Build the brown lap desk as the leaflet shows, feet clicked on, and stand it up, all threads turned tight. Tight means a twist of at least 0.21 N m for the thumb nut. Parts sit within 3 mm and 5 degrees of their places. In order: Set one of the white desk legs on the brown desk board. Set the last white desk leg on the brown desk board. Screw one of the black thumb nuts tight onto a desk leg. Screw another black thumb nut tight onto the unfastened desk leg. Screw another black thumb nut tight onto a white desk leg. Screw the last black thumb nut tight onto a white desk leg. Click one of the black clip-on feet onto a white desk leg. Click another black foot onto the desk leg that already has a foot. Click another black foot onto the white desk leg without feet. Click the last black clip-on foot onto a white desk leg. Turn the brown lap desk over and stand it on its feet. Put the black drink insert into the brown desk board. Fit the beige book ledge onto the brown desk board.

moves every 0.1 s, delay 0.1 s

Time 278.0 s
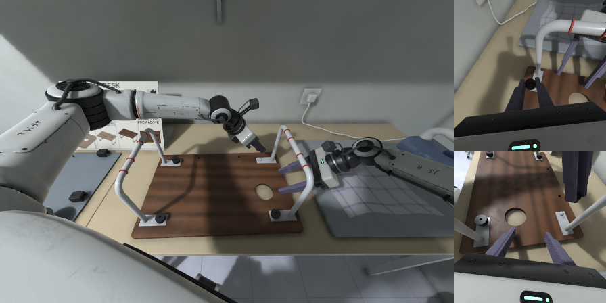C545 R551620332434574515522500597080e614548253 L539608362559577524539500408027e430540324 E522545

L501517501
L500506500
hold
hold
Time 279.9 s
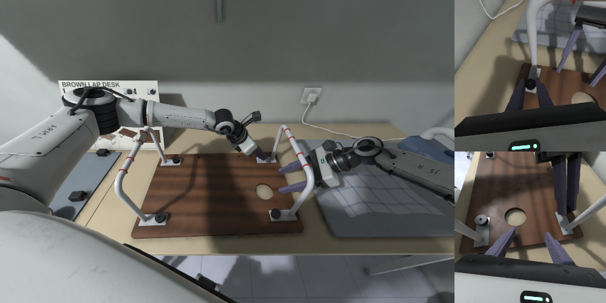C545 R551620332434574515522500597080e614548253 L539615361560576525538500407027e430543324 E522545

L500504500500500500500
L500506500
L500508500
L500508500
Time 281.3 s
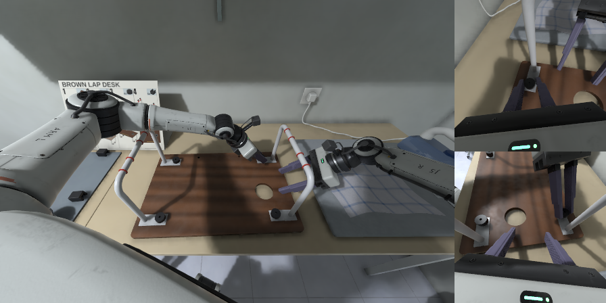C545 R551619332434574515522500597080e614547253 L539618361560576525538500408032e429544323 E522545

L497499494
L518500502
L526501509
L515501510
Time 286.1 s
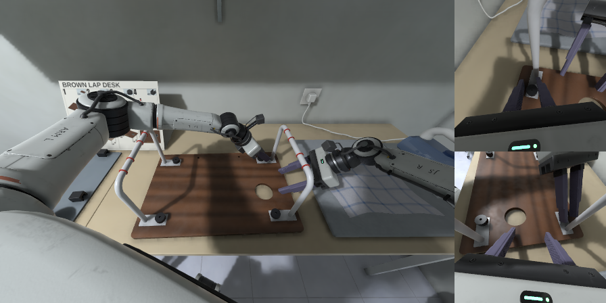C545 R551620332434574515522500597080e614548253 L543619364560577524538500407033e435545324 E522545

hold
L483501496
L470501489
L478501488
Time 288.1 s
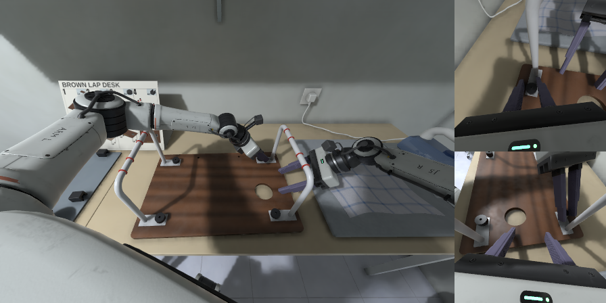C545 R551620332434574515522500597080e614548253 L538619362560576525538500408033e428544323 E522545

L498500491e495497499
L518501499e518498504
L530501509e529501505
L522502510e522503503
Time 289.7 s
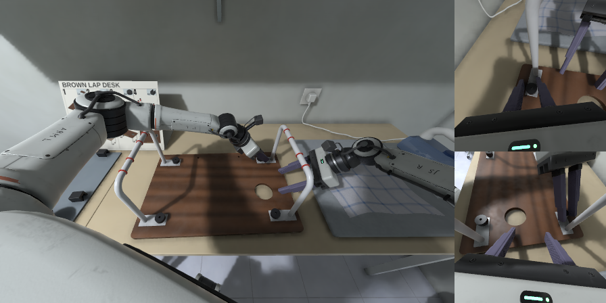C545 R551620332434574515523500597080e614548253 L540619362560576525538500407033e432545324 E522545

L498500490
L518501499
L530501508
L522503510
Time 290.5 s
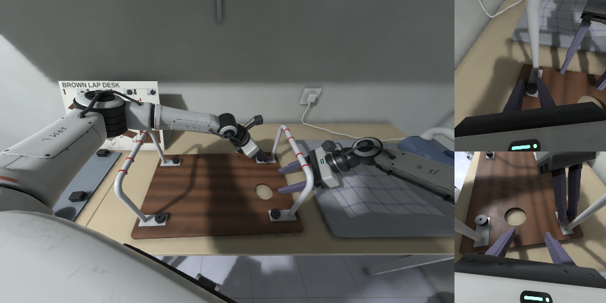C545 R551620332434574515523500597080e614548253 L538619362560576525538500408033e428544323 E522545

L507501499
L511500501
hold
hold
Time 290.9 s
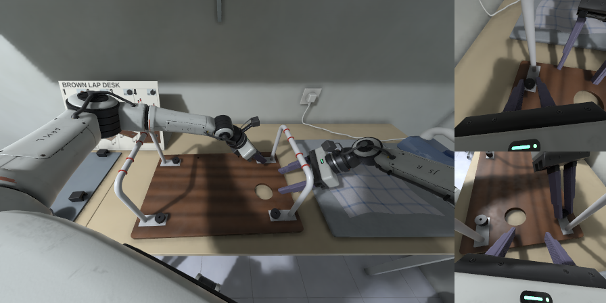C545 R551620332434574515523500597080e614548253 L539619361559576525538500408032e430544323 E522545

hold
hold
L500501500500500500468
hold
hold
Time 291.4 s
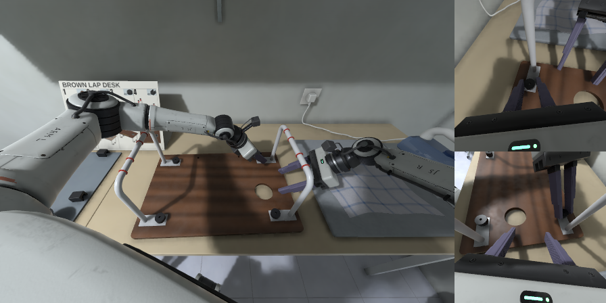C545 R551620332434574515523500597080e614548253 L539619361560576525538500408032e430544323 E522545

hold
L501501499499505500500
L501501499499512500500
L501501500499517500500
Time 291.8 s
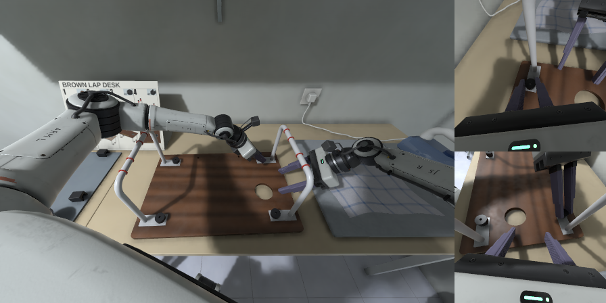C545 R551620332434574515523500597080e614548253 L539619361560576523536500407027e430544323 E522545

L501501500499519500500
L501501500500519500500
L501501500500519500500
L501500499500515500500
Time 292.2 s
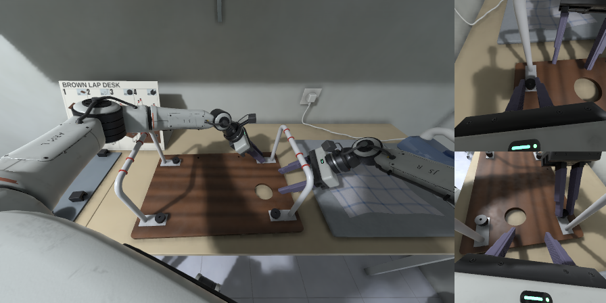C545 R551620332434574515523500597080e614548253 L539619361564576504507499400027e432550323 E522545

hold
hold
hold
hold
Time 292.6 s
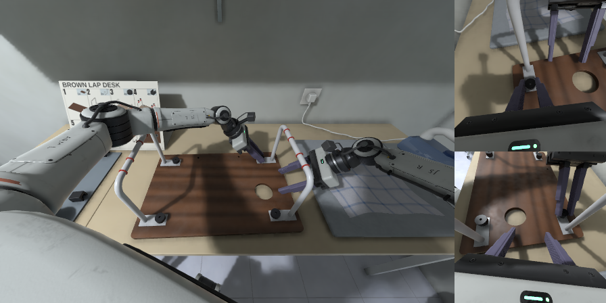C545 R551620332434574515523500597080e614548253 L539619361564576499499499400027e433551323 E522545

L501500500500506500500
L501500499500511500500
L501500499500512500500
L501500499500511500500
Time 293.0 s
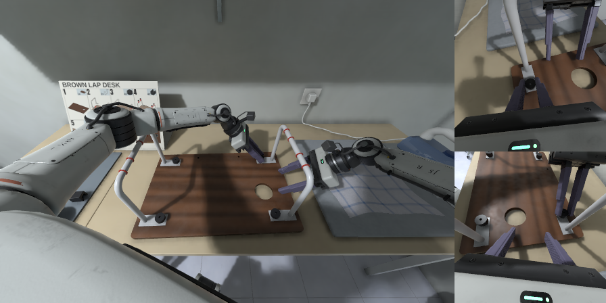C545 R551620332434574515523500597080e614548253 L539619361564576492488499401027e436553323 E522545

L501500499500508500500
hold
hold
L501500500500503500518
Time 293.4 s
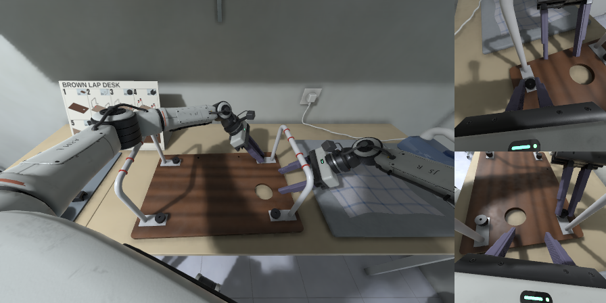C545 R551620332434574515523500597080e614548253 L539619361563576489483499401027e438553323 E522545

hold
hold
hold
R501504498 L498499500
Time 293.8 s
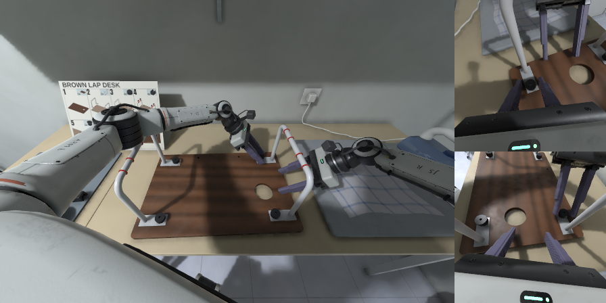C545 R551620332434574515523500597080e614548253 L539619361563576488482499402045e438553323 E522545

R506493498 L495485500500498500500
R511481497 L491470501499495500500
R511472499 L483465499498492500500
R510476498 L475467497497488500500e463476496
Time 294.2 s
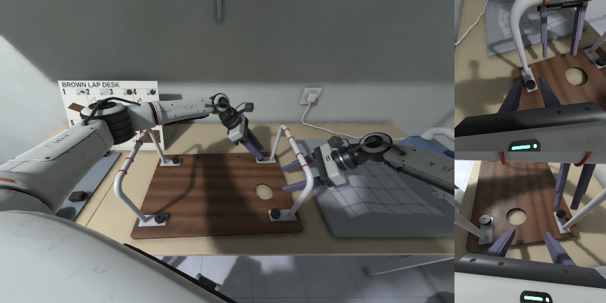C545 R554613331435574515522500597080e616544251 L535608360564576491489498401045e431547323 E522545

R505486499 L469470496496484500500
R502495500 L465472495495481500500
L463473494495480500500
L463472494495481500500
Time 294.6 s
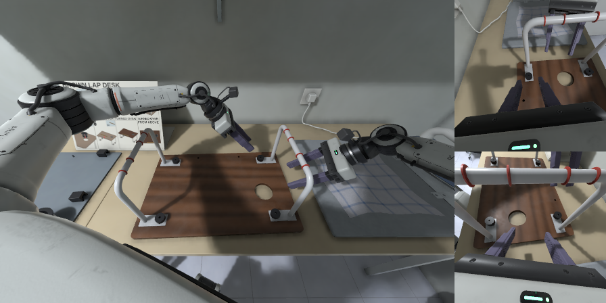C545 R556609331435574515522500597080e617542250 L522597359565576503513493401045e416540320 E522545

L462473494495481501500
L462473494495480501500
L462473494495480500500
L462474495495480500500
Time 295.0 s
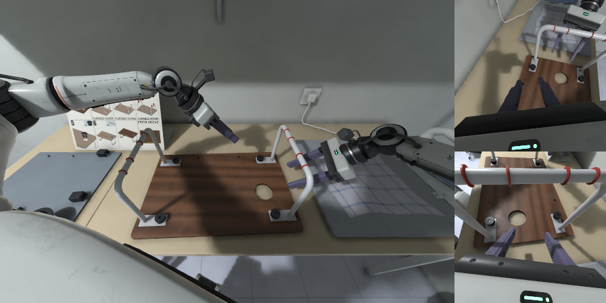C545 R556609331435574515522500597080e617542250 L505584356562577517542487410045e399533310 E522545

L462476495495481501500
L462478494495481501500
L462480494495480501500
L462481495495480500500
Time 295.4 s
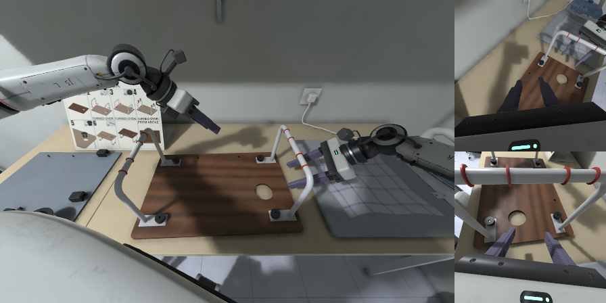C545 R556609331435574515522500597080e617542250 L488574353554579530567481428045e387531299 E522545

L461483495495480500500
L461485495495481501500
L461487495495481501500
L461489495495480501500
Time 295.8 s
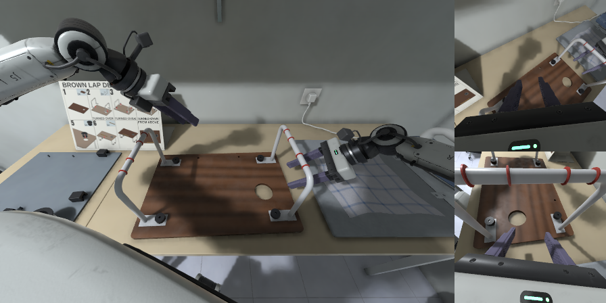C545 R556609331435574515522500597080e617542250 L470566351543581539585477453045e379532289 E522545

L461491495495480501500
L461493494495480501500
L461495494495480501500
L461498493495480501500
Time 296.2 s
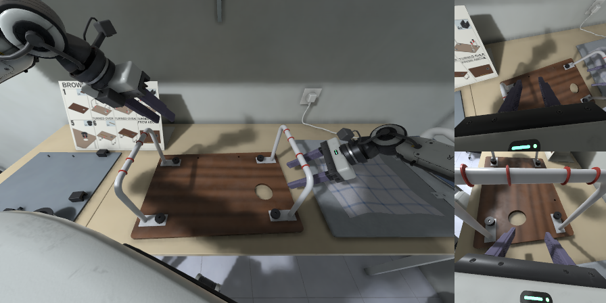C545 R556609331435574515522500597080e617542250 L451562348528585545596475487045e374535280 E522545

L461502492496481501500
L462504492496481500500
L463507492495480500500e496510486
Re500497500 L465510491495480501500e497510488
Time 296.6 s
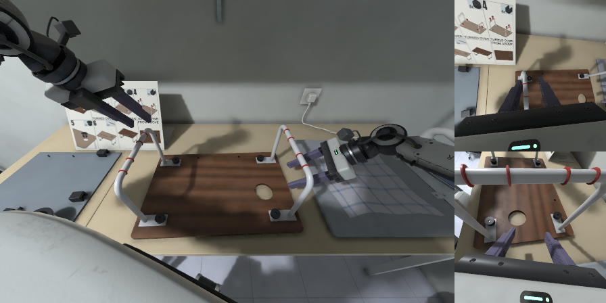C545 R556609331435574515522500597080e617542250 L434563344514588546595475518045e371538273 E522545

L467512490495480501500e497509489
L468513490496480501500
L469516489496480501500
L470517488495480501500
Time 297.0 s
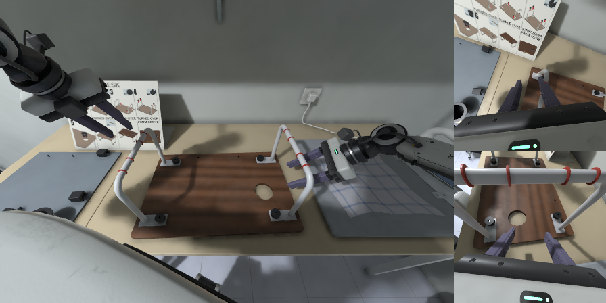C545 R556609331435574515522500597080e617541250 L421569340502590543587478544045e370541268 E522545

L470519488495480501500
L471521488495480501500
L471523486495481500500
L471524486496481500500
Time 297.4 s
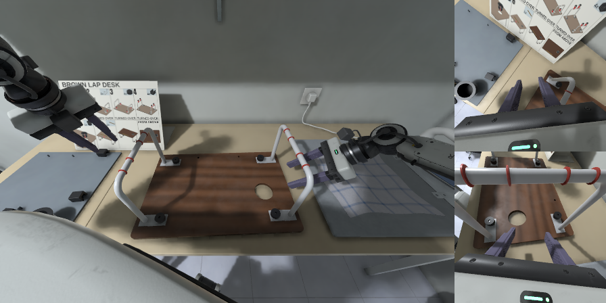C545 R556609331435574515522500597080e617541250 L406579334488594533567483572045e368544259 E522545

L471525486496480501500e498506484
L471525486495480501500e499506487
L471524486495480501500
L472524485496480501500
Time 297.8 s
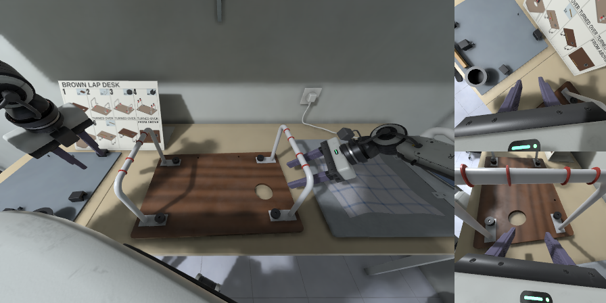C545 R556609331435574515522500597080e617542250 L395589328480595523545488589045e367546254 E522545

L472524485496480500500
L472524486496480500500
L472524486495481501500
L473524486495481501500e500502495
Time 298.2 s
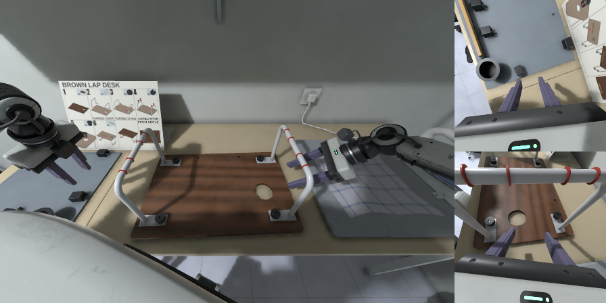C545 R556609331435574515522500597080e617541250 L382600322474596510516494599045e367546249 E522545

L475522486496482500500e500503494
L479518488497484500500e500502495
L488511493498491501500
R500500500 L496503499
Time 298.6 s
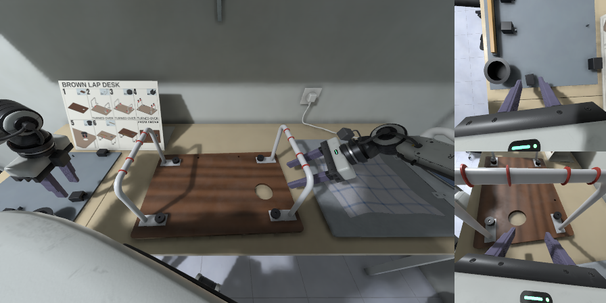C545 R556609331435574515522500597080e617541250 L372609316473596497490500599045e367547247 E522545

hold
L500499500500500500500
L501500500
hold
hold
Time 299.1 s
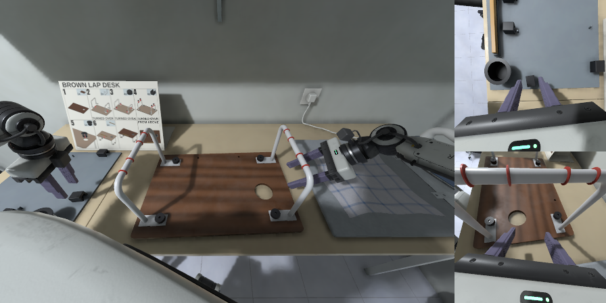C545 R556609331435574515522500597080e617541250 L372609316473596497489501599045e367547247 E522545

R499499500
hold
R500500500
hold
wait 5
